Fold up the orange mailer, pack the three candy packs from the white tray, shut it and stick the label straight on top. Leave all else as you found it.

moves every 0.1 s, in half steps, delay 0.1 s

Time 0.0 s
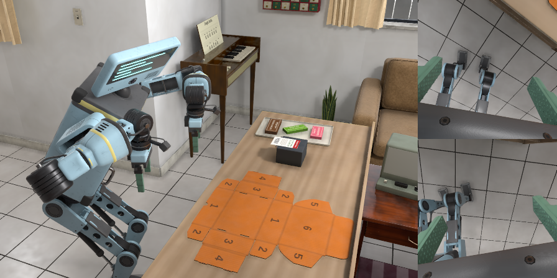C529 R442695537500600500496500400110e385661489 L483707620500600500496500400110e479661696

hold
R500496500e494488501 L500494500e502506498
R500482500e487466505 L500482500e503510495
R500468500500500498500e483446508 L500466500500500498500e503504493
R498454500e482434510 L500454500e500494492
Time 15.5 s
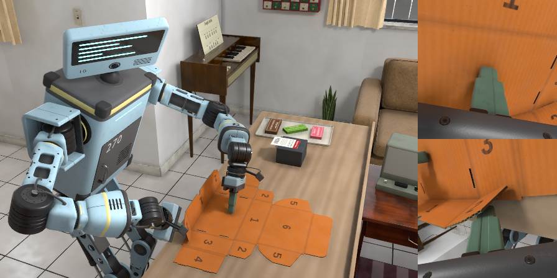C529 R478725513537575555474565429000e391659454 L515736545485590460466457416000e503683641

R561490542e569492513
R548500557e565492516
R525512566e555496516
R505518569
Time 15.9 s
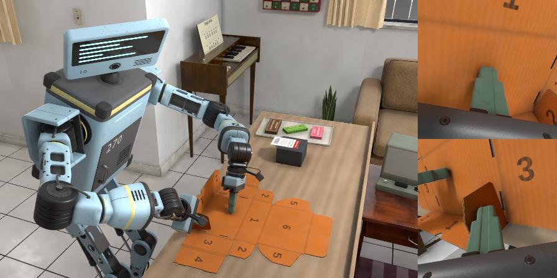C529 R489724525537575554474565429000e405658458 L515736545485590460466457416000e503683641

R486522558
R481516543
R487510523
R497502505
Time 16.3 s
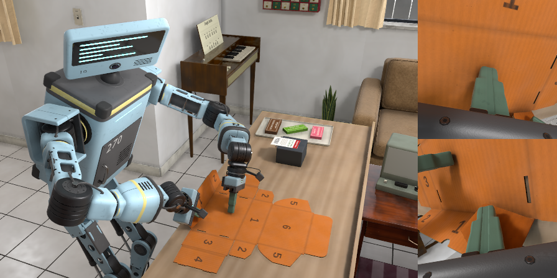C529 R487727534538575554474565429000e410658459 L515736545485590460466457416000e503683641

R514490479
R526478453498500500500
R528472430493498506500
R526472414486496511510e500476500
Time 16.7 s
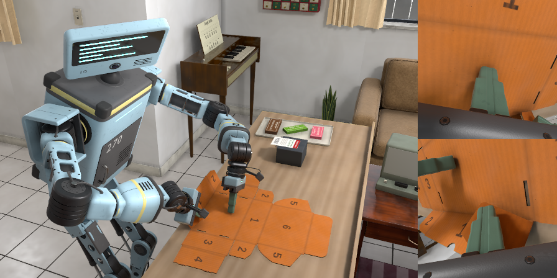C529 R490724528537576553473564428000e408657459 L515736545485590460466457416000e503683641

R535486408474494520500
R544504412465492526532
R555518433465494526500
R564526449466496522531
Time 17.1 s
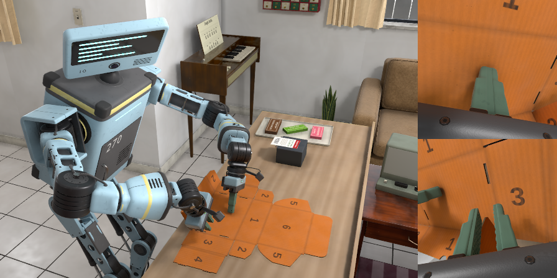C529 R498722509522590538469543415031e419651464 L515736545485590460466457416000e503683641

R567530459467498520500e594494563
R564530463469498519524e589498570
R557524469473498516500
R544520476478500513500
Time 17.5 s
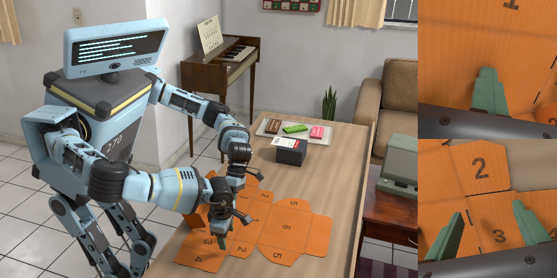C529 R512728500507598517467518407070e437652478 L515736545485590460466457416000e503683641

R526512486487500507500
R509506496494500501500
hold
hold
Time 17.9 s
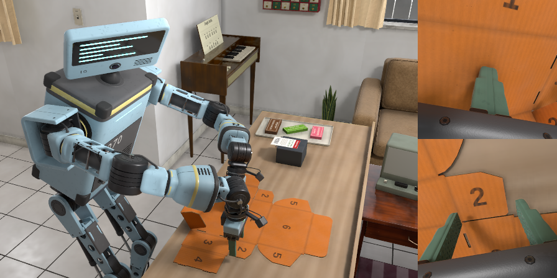C529 R517730498503600509466509406070e442653483 L515736545485590460466457416000e503683641

R500514502
R501526504
R501526506
R503518505
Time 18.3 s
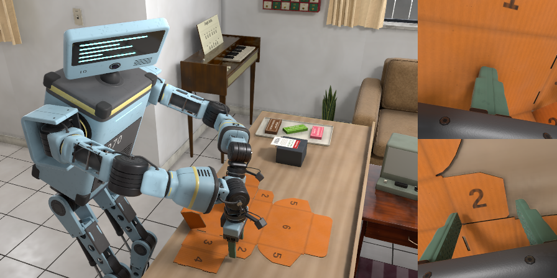C529 R517733498503600509466509406070e442655483 L515736545485590460466457416000e503683641

R507510511
R507504515
R505502513
R503500505
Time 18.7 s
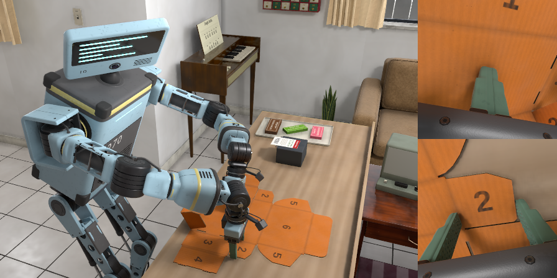C529 R518735500503600508466509406071e443656485 L515736545485590460466457416000e503683641

R503492505506498499500
R504480507509500496500
R504470507515500495500
R505462511521500493496
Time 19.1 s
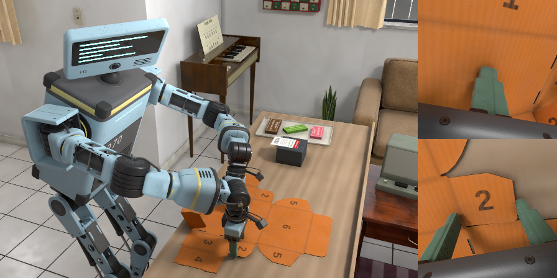C529 R518732501504599512466513407071e442655483 L514736545485591460466458416000e503683641

R505454515528500490500e478490474
R507450523536498486489
R510450528544498484500
R513460540548500483487
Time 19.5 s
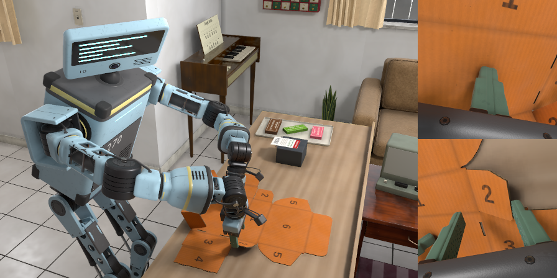C529 R519721503512593533468536412057e436655477 L514736545485591460466458416000e503683641

R518472551548500483500
R522492563542498487492
R522520563527500492500
R520542555514500497500e517530521
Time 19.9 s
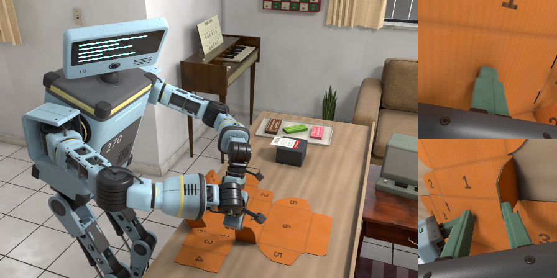C529 R523714514522576561474564428035e435662476 L514736545485591460466458416000e503683641

R516564544500500502500
R517558537494500501497
R512544526490500502500
R506536517491500504500
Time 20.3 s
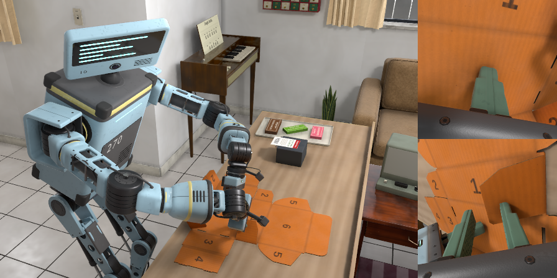C529 R526725524521577560474564428033e440667482 L514736545485591460466458416000e503683641

R504520507494500501500
R500504500498500500500
R497480484
R491456469500500500503
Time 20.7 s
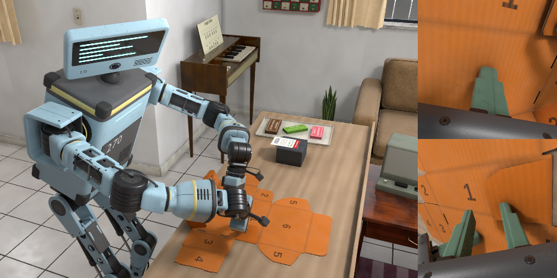C529 R526727524520579557473561425033e440666482 L514736545485591460466458416000e503683641

R483438452498500500500e477458468
R476436440493500504500
R466450430485500505500
R454472422477500509508
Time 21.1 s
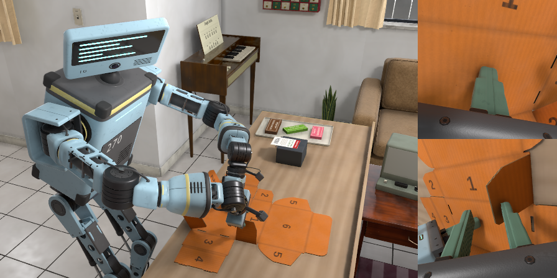C529 R522715514519582554472557423036e434657475 L514736545485591460466458416000e503683641

R439494421472500512500e457458464
R429514428470500513507e451462464
R424526433470500511500e449474464
R423534437472500510506e454482469
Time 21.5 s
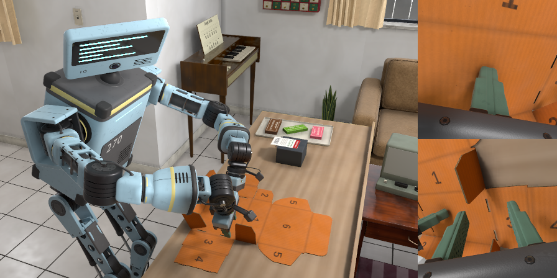C529 R508715497513593535468537413051e424649467 L514736545485591460466458416000e503683641

R423546449474500512500
R426554463476500512503
R437552473479500509500
R450544478485500505500
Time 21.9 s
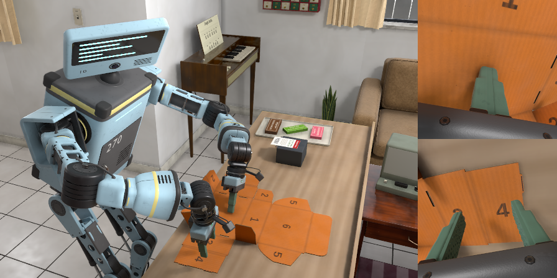C529 R489726486505599514466515407060e415648462 L514736545485591460466458416000e503683641

R473524488
R493508495498500502500
hold
R502502500
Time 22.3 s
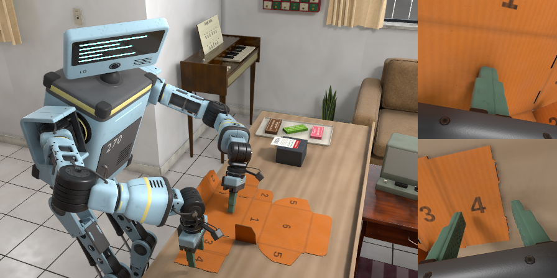C529 R486729485503599510466511407060e413649461 L514736545485591460466458416000e503683641

hold
hold
R502502500
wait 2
R504516501500498500500
R507530505
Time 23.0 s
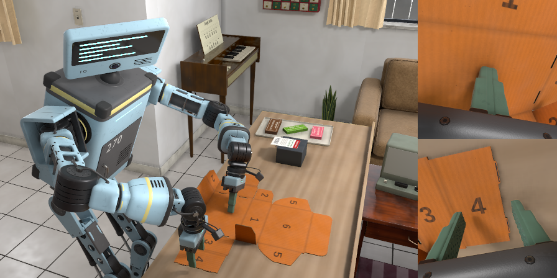C529 R486731485503599510467511406060e414649461 L514736545485591460466458416000e503683641

R507528505500498500500
R505518505
R504510509
R505504515e511494506
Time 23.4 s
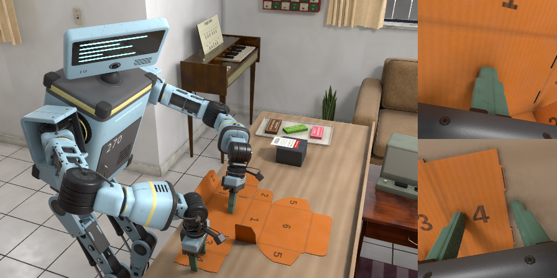C529 R487735487503599510467511406060e416652462 L514736545485591460466458416000e503683641

R505504513
R504502507
R504494507506500499500
R504484507509500496500
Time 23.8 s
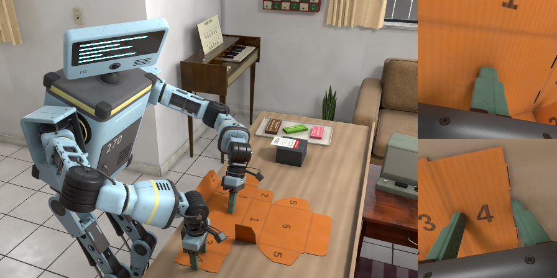C529 R487734488503599510467511406061e417651463 L514736545485591461466458416000e503683641

R504472509513500495500
R507462513517498494500
R508454519525498490500
R512448526530500489500
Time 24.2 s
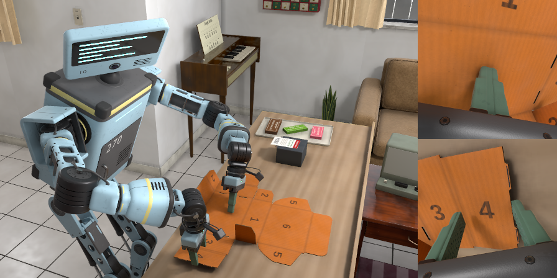C529 R488727489507597522468523408061e412650460 L514736545485591461466458416000e503683641

R513450532536500488500
R515452538542500485500
R515462538538500485500e480514492
R514476534530498489500e489512496
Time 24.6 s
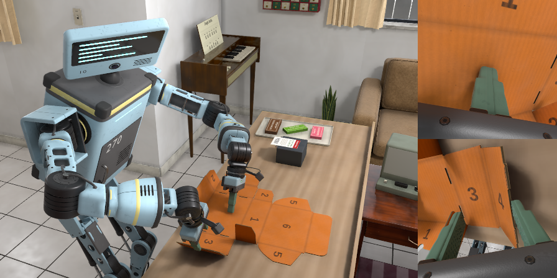C529 R490716495516587546471548417060e406652458 L514736545485591461466458416000e503683641

R509488523519498494500
R506500507510500498500
R497508488511500495500
R491516469517500494505
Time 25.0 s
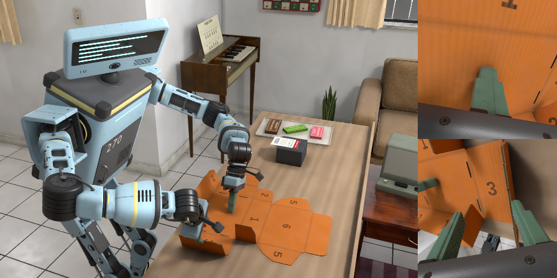C529 R490715495519581556473559424060e405654458 L514736545485591460466458416000e503683641

R487526458523500493500
R486532454526500490505
R487538458526500490500
R488540466523500491500
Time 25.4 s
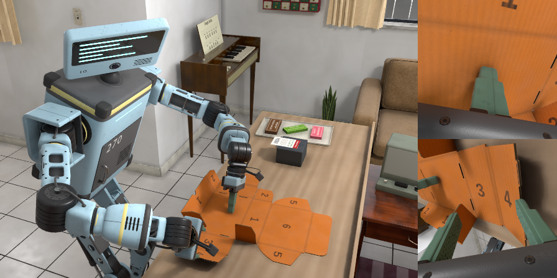C529 R488720487523569568477572435070e400662457 L514736545485591460466458416000e503683641

R493536477519500494500
R497526488513500495500
R501516496
R502506500502500500500
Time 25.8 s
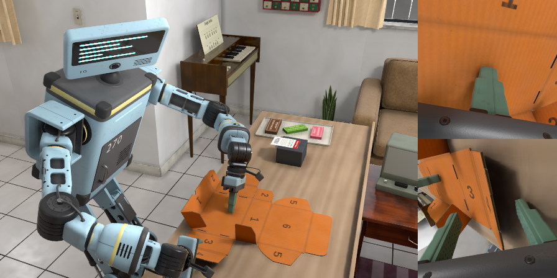C529 R486726484526561575480579442070e400668457 L514736545485591460466458416000e503683641

hold
hold
R505502513502500500500e504494501
R510500528
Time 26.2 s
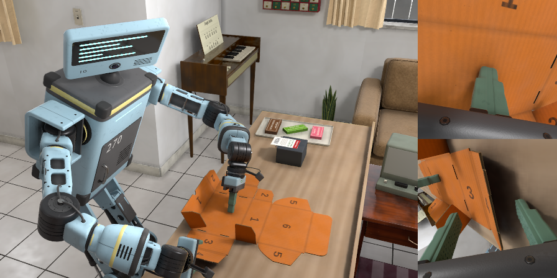C529 R487726486526560575480580443070e401668458 L514736545485591461466458416000e503683641

R515498542502500500500
R519498549
R520494555498500502500
R520486555495500503500
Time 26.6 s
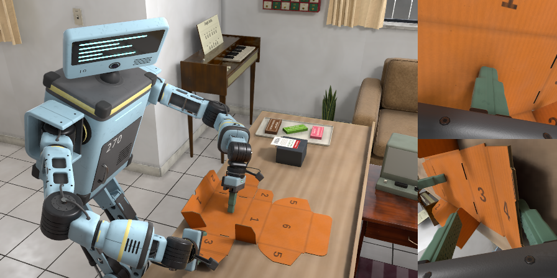C529 R490725496526560575480580443070e403667458 L514736545485591460466458416000e503683641

R519466547489500505500
R514446536483500506495e514448497
R517440541479500507500
R520448551479500507496
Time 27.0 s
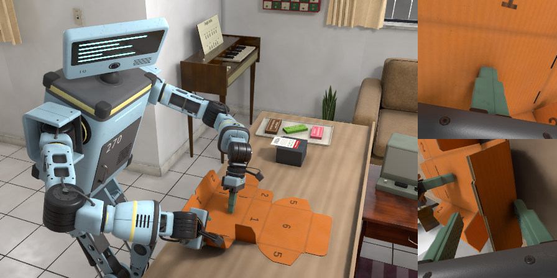C529 R493715505523571567476571433065e406658458 L514736545485591461466458416000e503683641

R523460558479500507500
R525472564479500509496
R525484568479500509500e556456529
R525494566479500507500e561458536
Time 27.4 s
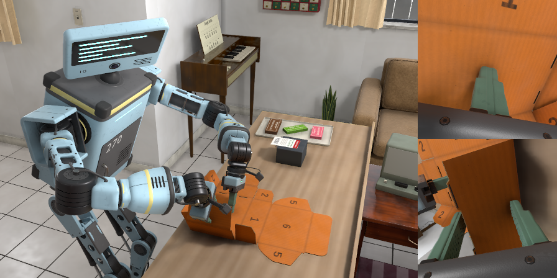C529 R499708521518584552472555421057e417648463 L514736545485591460466458416000e503683641

R523500556481500506500e555470535
R518504545487500505500e544478531
R512504524
R503500503498498500497
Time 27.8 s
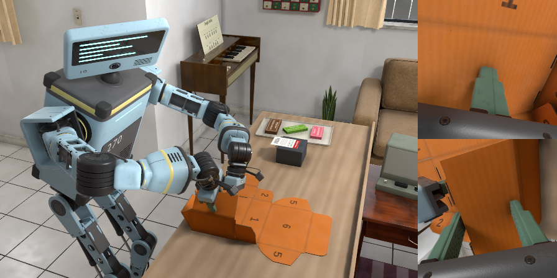C529 R502708529515588545470547417057e426643469 L514736545485591460466458416000e503683641

R492496473
R482488447498500500500
R475482424496502501500
R471472414495500503490
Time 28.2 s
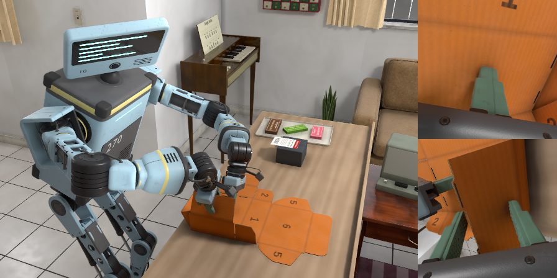C529 R498706519515589543470545416054e420643465 L514736545485591460466458416000e503683641

R475454426493500504500e459472482
R486442456493500504482 L496510501
R505462513 L499490506500498500500
R524492562500500500481 L502464516500494502500
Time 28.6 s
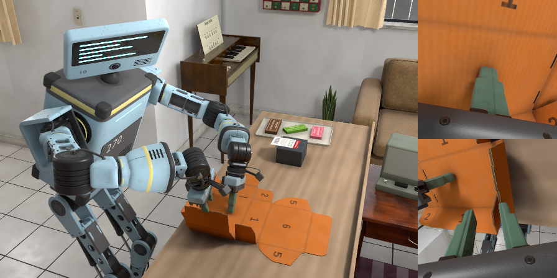C529 R496696512513591539470541414019e415637464 L514734546485591460467458416000e504683642

R532518589 L500440537498494502500
R533534591502500500488e559504536 L492436557496496501500e513472567
R529550586e558508538 L485444571494498501500
R527560574 L482452576493500504500
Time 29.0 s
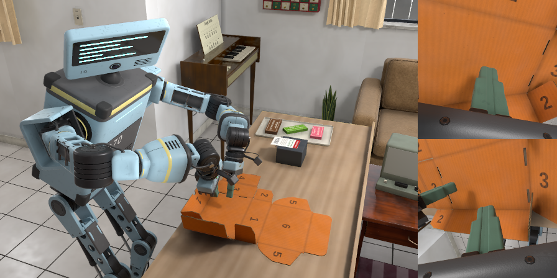C529 R502703529513591540470542414000e428638471 L513722557486589457470455416000e506677655

R521576559 L479456580493500506500
R518588543 L479456580493500504500
R512594536e535544527 L477460579493500504500
R511592532e530546526 L473466580490498502500
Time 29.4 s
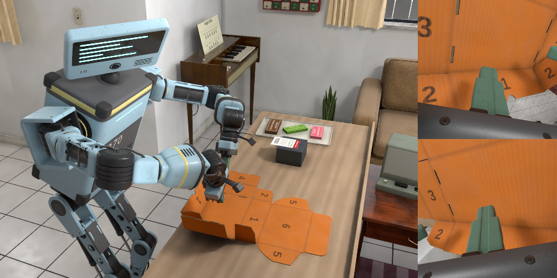C529 R506721540513591540470542415000e437647478 L508712574484586452471450419000e504675675

R507576521e521542520 L462484578487496499500
R502560508e510534510 L453506572485494495500
R500538500e506520507 L448522563480490494500
R500528498e503514503 L447538555480490494500
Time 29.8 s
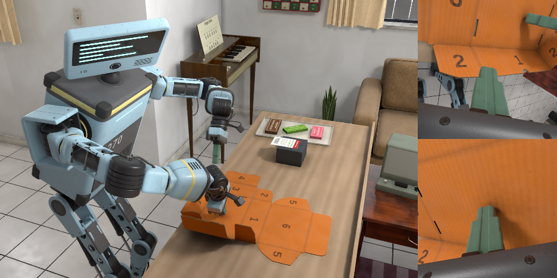C529 R507734543513591540470542415000e440654481 L498712590490580441474441424000e493675698

R500516498 L463556535486492493500
L480578513491496496500
L499576496
L506562490
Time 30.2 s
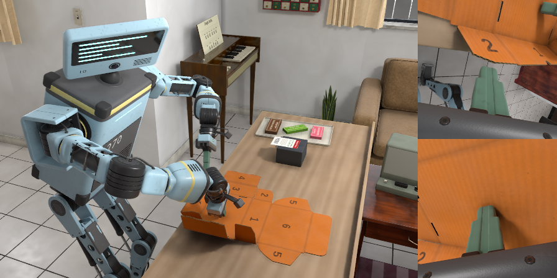C529 R507734543514590541470543415000e440654481 L493728594495576435474436428000e485679706

L507536492
hold
hold
hold
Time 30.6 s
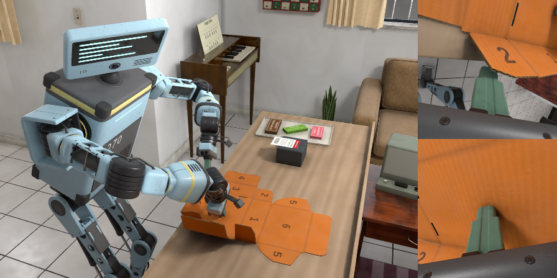C529 R507734543514590541470543415000e440655481 L493730594495576435474436428000e485681705

hold
L503500497
hold
L504500499
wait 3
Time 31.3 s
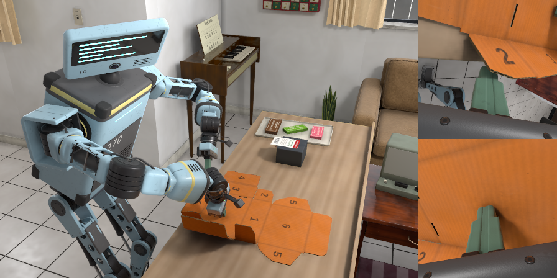C529 R507734543514590541470543415000e440655481 L493730594495576435474436428000e485681705

L522496497e507490496
L543488492
L553480482
L557476471500498500500
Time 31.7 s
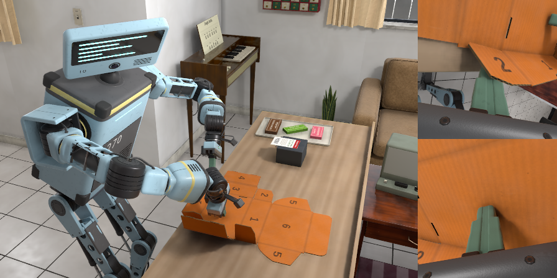C529 R507734543514590541470543415000e440654481 L502727591495576435474436428000e488680703

L549472452
L534476439
L515488429
L498500429
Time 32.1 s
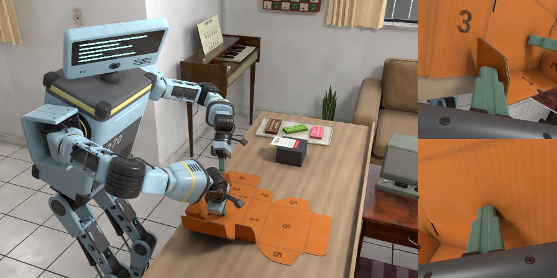C529 R507734543514590540470543415000e440654481 L508723580495576435474436428000e495682691

L477512435e520518444
L461520445
L457524462
L460522478
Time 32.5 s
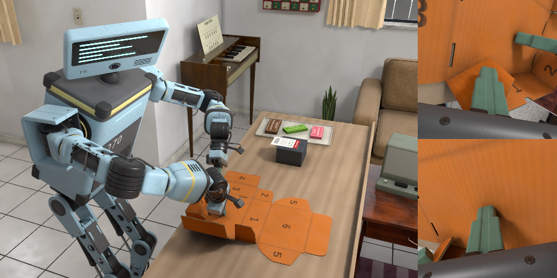C529 R507734543514590541470543415000e440655481 L501727568496576435474436428000e498687680

L477514491
L498502498
L525486509
L547472518
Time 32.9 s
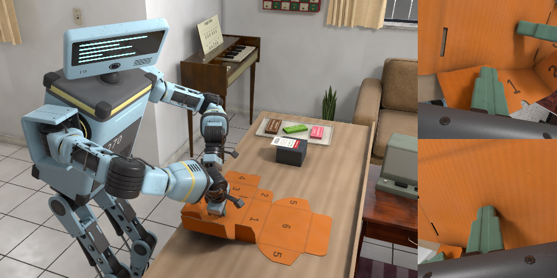C529 R507734543514590541470543415000e440655481 L500727568496575435474436428000e498687680

L565468535508502500500
L578474548518504500510
L590490546533506499500
L596508536543508499527
